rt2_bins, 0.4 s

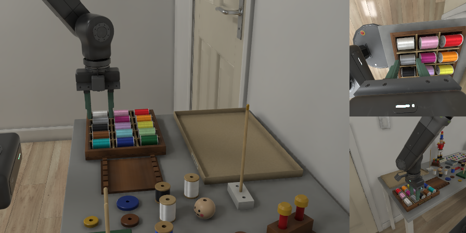R 390 75 53, 0 0 -100, 100 -4 0, 45. Base. Camera 357 -985 471, 20 90 -38, 98 -22 1

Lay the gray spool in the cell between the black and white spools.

0 124 125 183 129 128 90 57 128 128 128
